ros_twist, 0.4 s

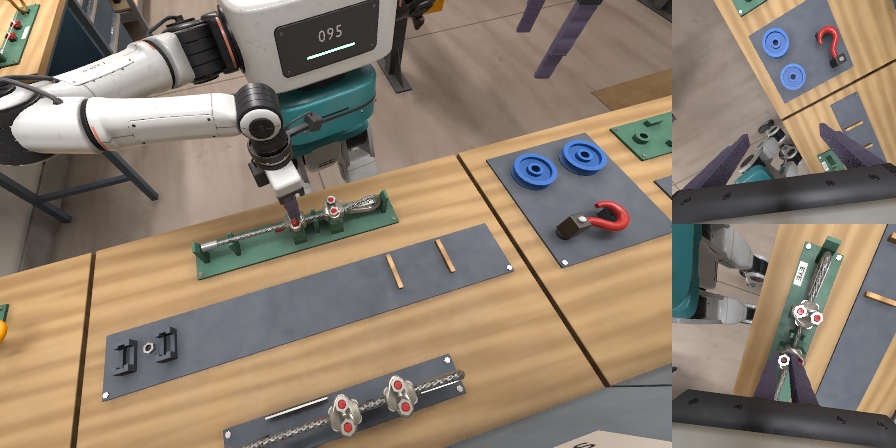R 315 -183 91, 0 0 -100, 100 3 0, 19. L 327 327 300, 0 0 -100, 88 -47 0, 128. Base. Camera 683 -216 646, -46 16 -87, 42 91 -5

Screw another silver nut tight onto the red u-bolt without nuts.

right_twist: {linear: {x: 0.001, y: 0.000, z: 0.000}, angular: {x: 0.00, y: 0.00, z: -2.09}}
right_gripper: {position: 0.012}
left_twist: {linear: {x: 0.000, y: 0.000, z: 0.000}, angular: {x: 0.00, y: 0.00, z: 0.00}}
left_gripper: {position: 0.128}
cmd_vel: {linear: {x: 0.000, y: 0.000}, angular: {z: 0.000}}
